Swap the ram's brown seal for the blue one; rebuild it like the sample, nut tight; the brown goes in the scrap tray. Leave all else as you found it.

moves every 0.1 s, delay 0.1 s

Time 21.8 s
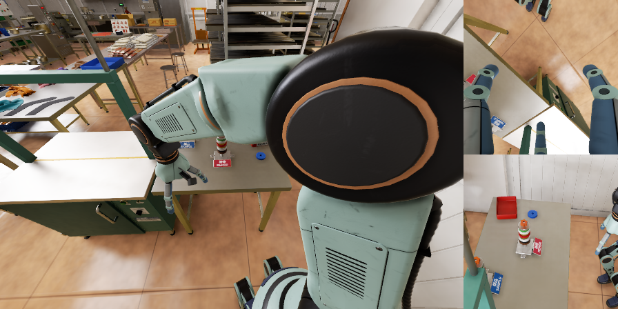C546 R453613322500600501406500465142t500418647i571541647m429541647e518516276

hold
B505499500
B516498500
B531496500
B545495500
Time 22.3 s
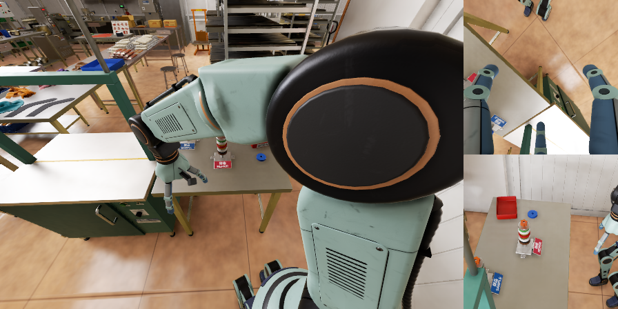C546 R453613323500600501406500465142t500418647i571541647m429541647e517516277

B553494500
B557493500
B555493500
B548494500
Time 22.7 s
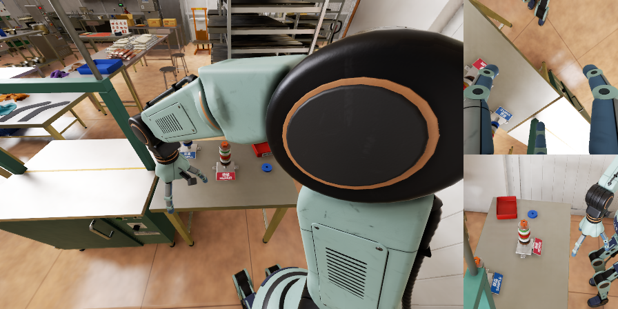C546 R453613322500600501406500465142t500418647i571541647m429541647e518516276

B536496500
B521497500
hold
hold
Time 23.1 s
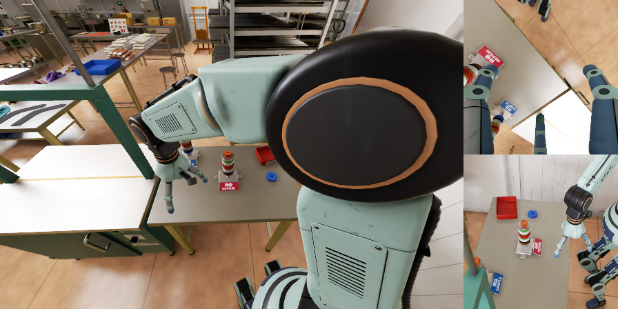C547 R453613322500600500406500465142t500418647i571541647m429541647e518516275

hold
hold
hold
hold
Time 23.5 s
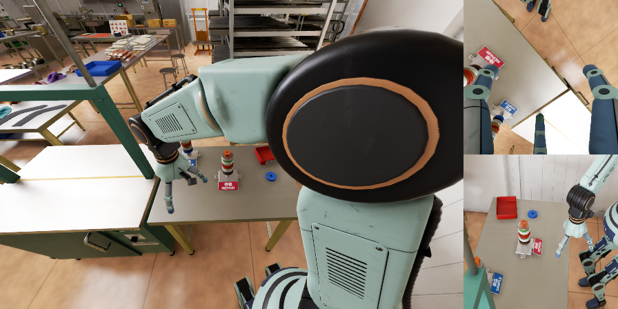C546 R453613322500600501406500465142t500418647i571541647m429541647e518516276

hold
R503500505500511500500t500503500i497498500m503498500
R507500512500523500500t500512500i490494500m510494500
R512500519500535500500i490494500m510494500
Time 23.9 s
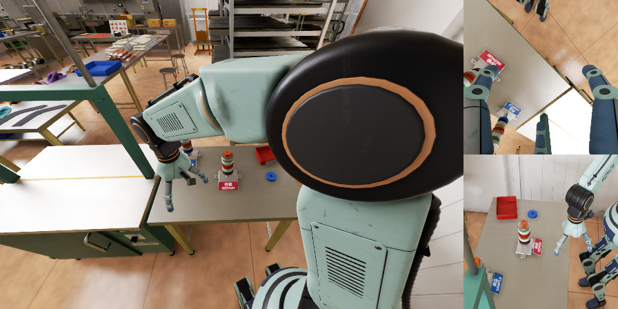C546 R454613324500600501403500476142t500420647i568539647m432539647e518516276

R516500524500545500500t500510499i491495499m509495499
R518500527500550499500t500506500i491495500m509495500
R518501527500551499500t500505500i490495500m510495500
R517501527500550500500t500505500i490494500m510494500
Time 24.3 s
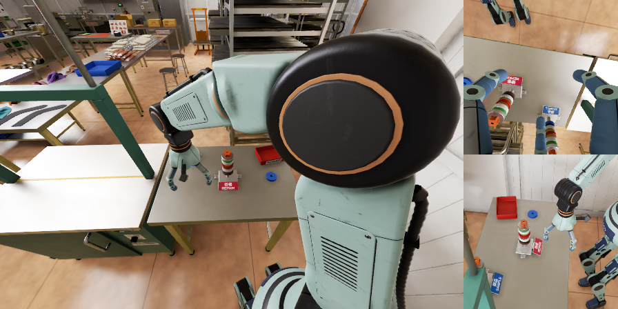C546 R461613334500600500409500541114t500434647i555532647m445532647e519517279

R517501527500551500500t500507500i490494500m510494500
R518501527500551499500t500508500i490494500m510494500
R518501527501550499500t500508500i490494500m510494500
R517501527501550499500t500508500i490494500m510494500
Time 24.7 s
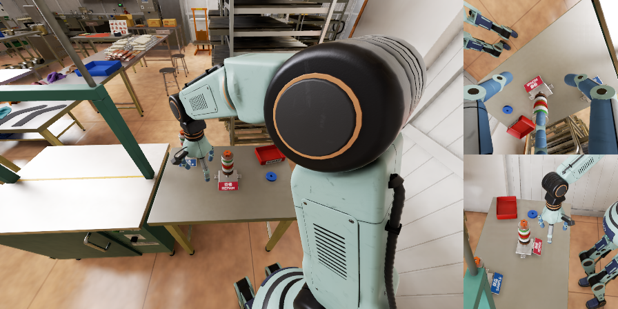C546 R468613346500600499463501593089t500442647i543525647m457525647e519518284

R517501527501550500500t500509500i490494500m510494500
R518502527500550500500t500509500i489494500m511494500
R518502527500550500500t500511500i495497500m505497500
R517503527500551499500t500512500i495497500m505497500
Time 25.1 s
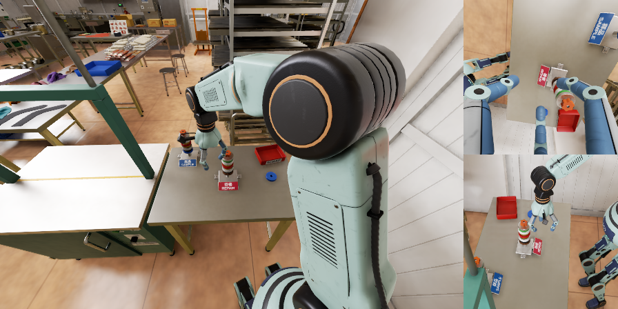C546 R477614359500600499545501589061t500455647i530517647m470517647e520521290

R517504527501550499500t500512500
R517504527501550499500t500504499i493496498m507496498
R517505526501550500500t500513496i481489492m519489492
R517508526501551500500t500505499i495497498m505497498
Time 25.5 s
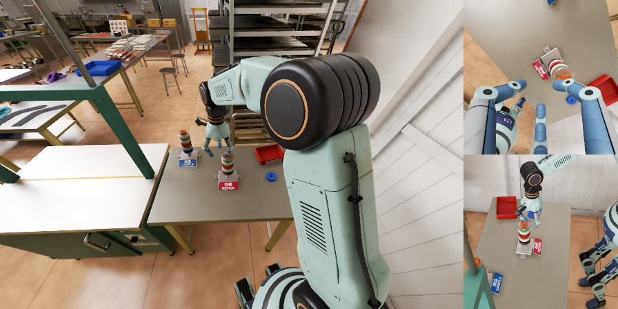C546 R484615369500600500591500542046t500465646i525514646m475514646e521524296

R516510524500550499500t500512497i490495496m510495496
R511511517500550499500t500496502i511506504m489506504
R506510510501547500500t500495502m490506504
R502506504501530500500
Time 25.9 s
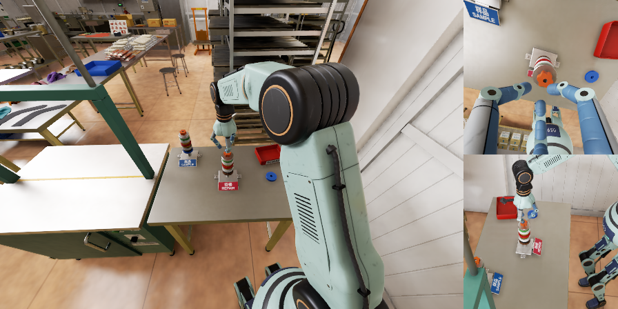C546 R490620378500600500592500461040t500470646i523513645m477513645e521529303

hold
R500500500500502500500
hold
hold
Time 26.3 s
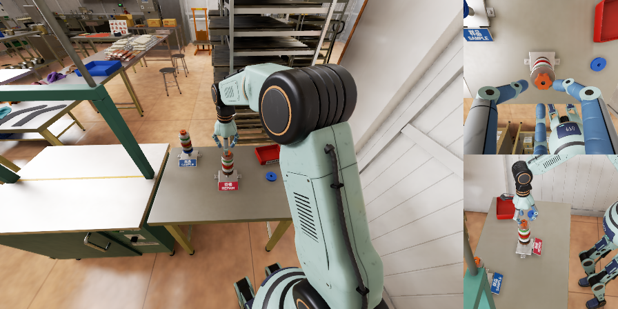C546 R490621378500600500588500452047t500468646i527516646m473516647e521529303

R501503501t500505500i496498500m505497500
R502508502500501500500
R502515503500502500500t500505500i496498500m505497500
R502520503500502500500t500505500i496498500m505497500
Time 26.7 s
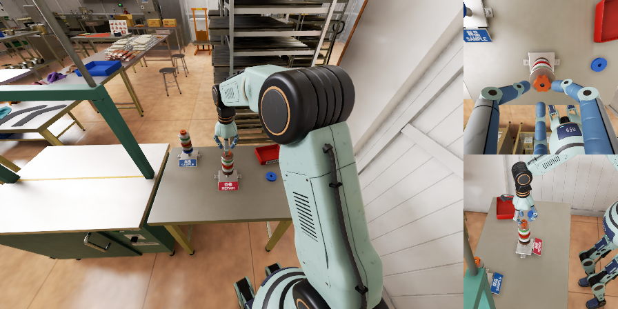C546 R491623379500600500588500452039t500472646i524514646m477513647e521529304

R502517501500502500500t500505500i496498500m505497500
R501511500t500505500i496498500m505497500
R500505500t500505500i496498500m501500500
Rt500500501i496498500
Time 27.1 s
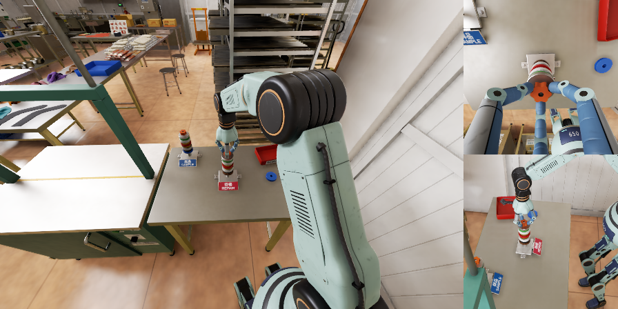C546 R491629380500600500586500450029t500478647i520512646m481511647e521531306

Rt500501500i499500500m502498499
R500501500t500513494i485491492m519489490
Rt500526485i471482479m533481477
R500501500500498500500t500533478i462478467m540477465
R500500500500492500500t500532479i463478468m539477466
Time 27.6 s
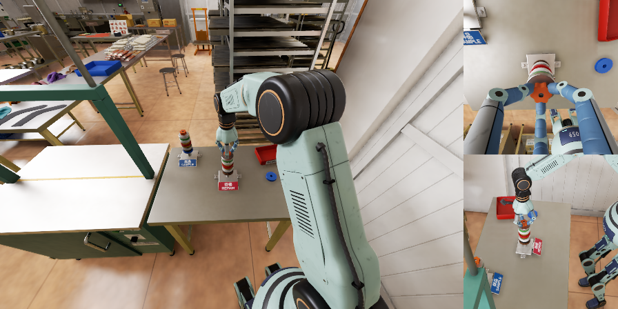C546 R491630380500600500587500450024t500481646i518510646m483510646e521532306

R500500500500484500500t500526484i468481476m534480474
R500499500500474500500t500522488i473484482m529482480
R500499500500466500500
R500500500500456500500
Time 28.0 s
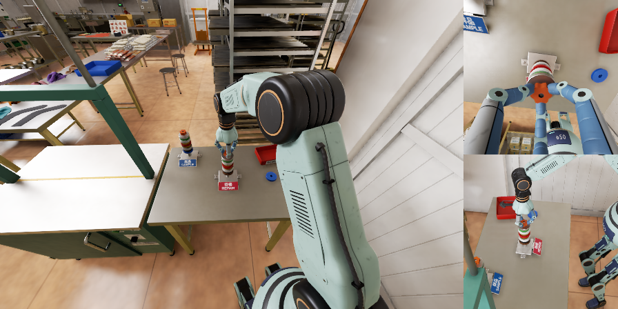C546 R491630379500600500597500478024t500481646i518511645m482510646e520532306

R500500500501448501500
R500500501500445501500t500524487i471482480m532482478
R500500501500445500500t500527484i468480476m535480473
R500500501500445500500t500530481i465479472m538478469
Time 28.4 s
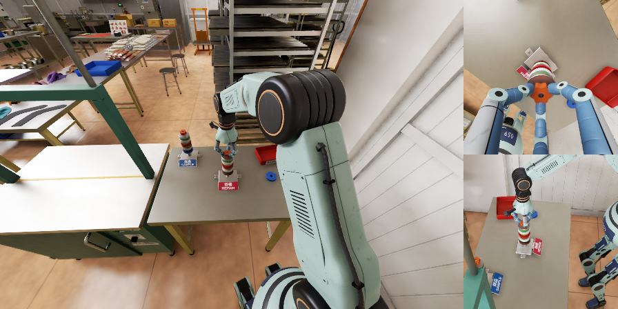C546 R491630380500600500591500542024t500481646i517511645m482510646e520532306

R500500501500445501500t500531480i464478470m539478467
R500500501500444501500
R500499501500445501500
R499499501500445501500
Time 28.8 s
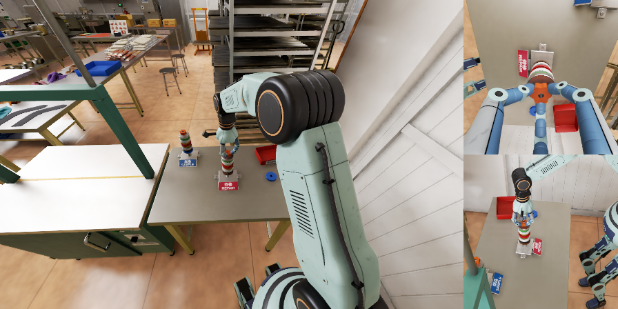C546 R491630379500600500521500598024t500481646i517510645m483510646e520532306

R499500501500444501500
R499499501500444501500
R499499501500445501500
R499500501500445501500
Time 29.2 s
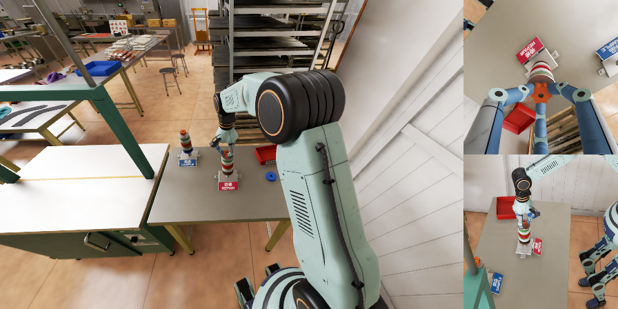C546 R491629379500600500451500587024t500481646i517510645m483510646e520532306

R499500501500445500500
R499499501500445500500
R499499500500445501500
R499500500500444501500
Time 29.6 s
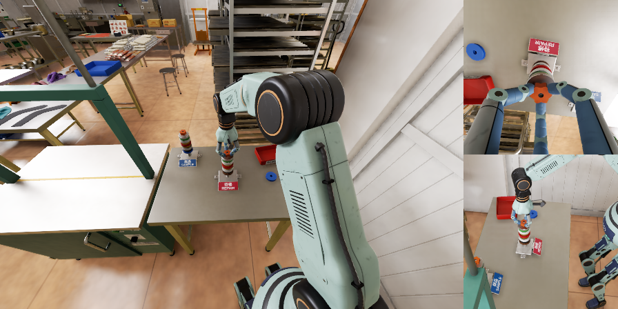C546 R491629380501600500403501523023t500481646i518510645m483510646e520532306

R499500500500444501500
R499499500500444500500
R499499500500445500500
R499500500500445500500
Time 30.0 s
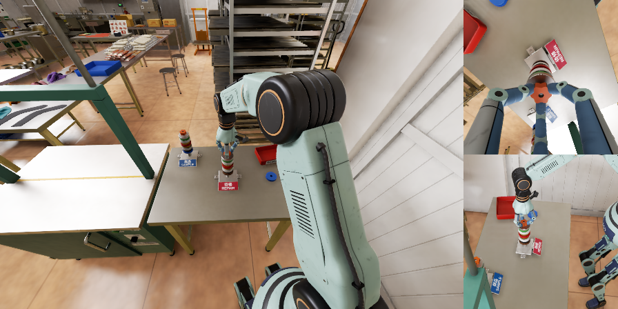C546 R491629380500600500424500435023t500481646i518510645m483510646e520531306

R499500500500445501500
R499500500500445501500
R499500500500448500500
R500500500500467500500
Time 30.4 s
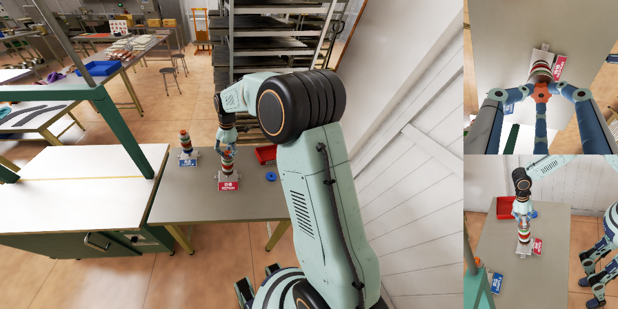C546 R491629380500600500485500401023t500481646i518510645m483510646e521531306

hold
Rt500529482i465480473m535478471
Rt500524487i471484480m530481479
Rt500517491i478488487m522486486
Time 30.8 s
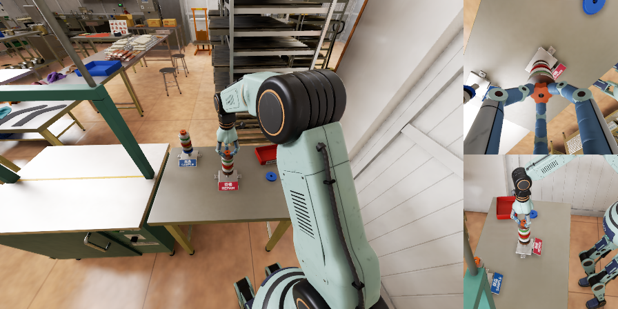C546 R491629380500600500514500401024t500481646i518510645m483510646e521531306

R499499500t500506498i492495497m508495497
Rt500499500i501500500m500501500
R500499500t500497500i502501500m498501500
Rt500496499i503502499m496502499
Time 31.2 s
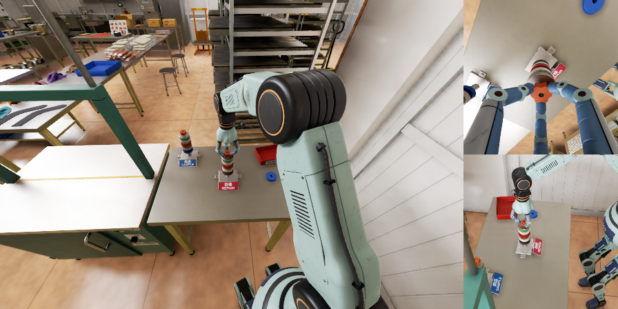C546 R491629380500600500514500401028t500479646i520511646m481511647e521531306

R500500500500506500500t500494500i505503500m494503500
R500500500500516499500
R500500500500531499500
R500500500500545500500
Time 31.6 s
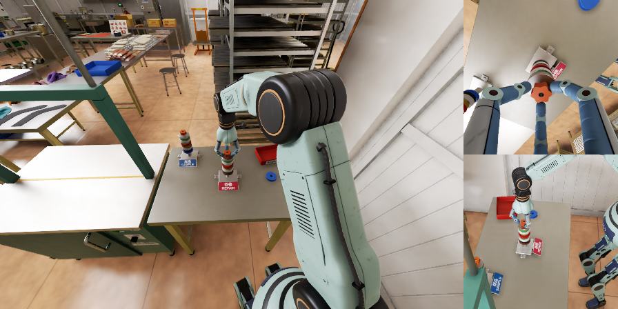C546 R491629380500600500497500400039t500473646i524514646m476514646e520531306

R500500500500551500500
R500500500500552500500
R500500500500552500500
R500500500500553500500
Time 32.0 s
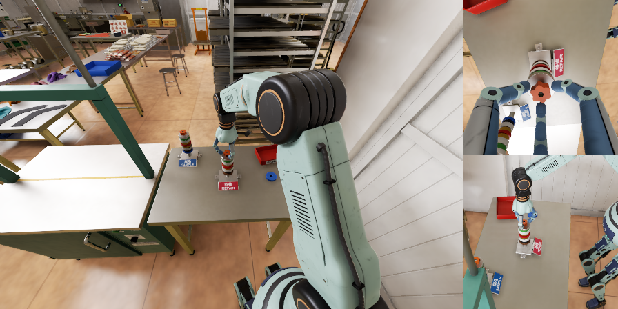C546 R491629380500600500430500429041t500472646i525514646m475514647e521531306

R500500500499553500500
R500500500499552500500
R500500500500552499500
R500500500500553499500
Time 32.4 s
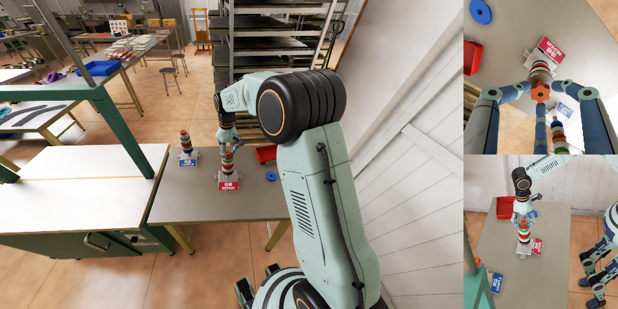C546 R491629379500600500401500490041t500472646i525514646m475514647e521531306

R500500500500553500500
R500500500500553500500
R500500500500553500500
R500500500500552500500
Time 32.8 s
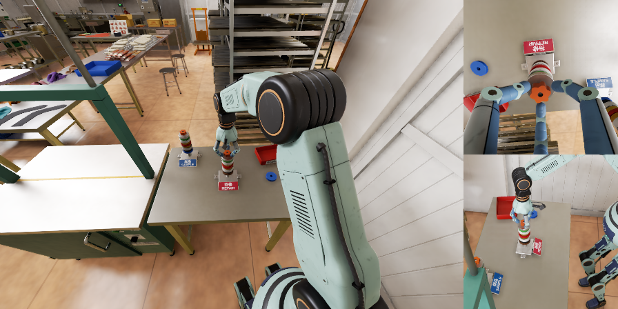C546 R491629379500600500429500571041t500472646i525514646m475514647e521531306

R500500500500553500500
R500500500500553500500
R500500500500552500500
R500500500499552499500
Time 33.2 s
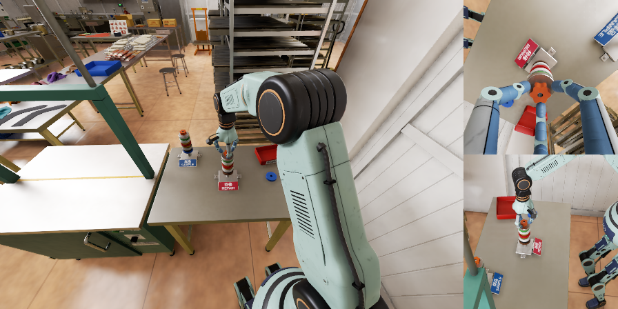C546 R491629380500600500501500600041t500472646i525514646m475514647e521531306

R500500500499552499500
R500500500500552500500
R500499500501553500500
R500499500500553500500
